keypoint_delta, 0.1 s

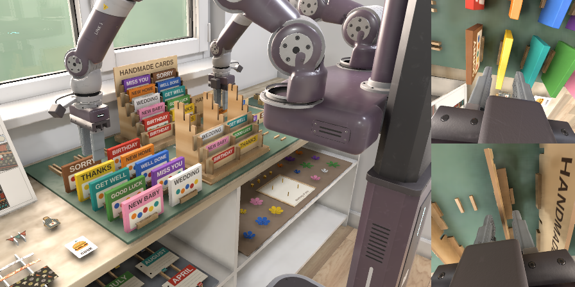R 28 466 1385, 3 100 2, -76 0 65, 30. L -299 404 827, -2 100 -3, 77 0 -64, 36. Base. Camera 1289, 0 42 91, 100 -1 0

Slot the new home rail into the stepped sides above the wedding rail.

R501515500499499500499499500 L500500500 B500500500
